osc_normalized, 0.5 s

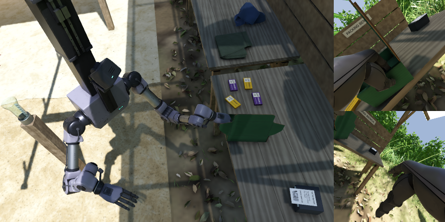R 520 -284 175, 39 17 -91, 82 38 42, 96, tips 15 -12 123, 26 105 124, 5 106 125, -16 106 122, -40 102 103. L 650 411 59, 29 17 -94, -81 -48 -34, 6, tips 15 -32 124, 21 -54 125, 5 -53 125, -11 -52 122, -30 -57 109. Base. Camera 988 -307 1346, -46 37 -81, 73 67 -11

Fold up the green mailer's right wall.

[0.000, 0.000, 0.000, 0.000, 0.000, 0.000, -1.00, 0.000, 0.000, 0.000, 0.000, 0.000, 0.000, 0.000, 0.000, 0.000, 0.000, 0.000, 0.000, 0.000, 0.000, 0.000, 0.250, -0.097, 0.001, 0.004, 0.000, 0.559, 1.00, 0.000, 0.000, 0.000, 0.000, 0.000, 0.000, 0.000, 0.000, 0.000, 0.000, 0.000, 0.000, 0.000, 0.000, 0.000, 0.000, 0.000, 0.000]
